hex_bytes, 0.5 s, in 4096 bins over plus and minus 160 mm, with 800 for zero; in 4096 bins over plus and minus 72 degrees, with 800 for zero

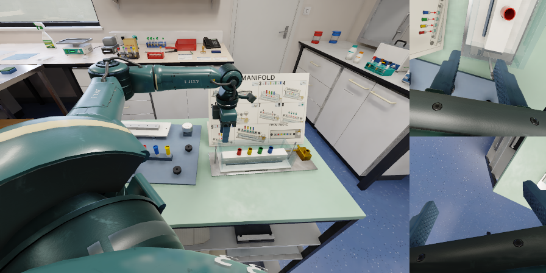R 356 71 71, 0 100 0, -68 0 74, 110. L 70 388 473, 0 100 0, 7 0 -100, 44. Base. Head 47 40. Camera 514, 0 64 77, 100 0 0

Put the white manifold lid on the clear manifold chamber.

80080080080080080000029A54C84580280682F99C800800800800800
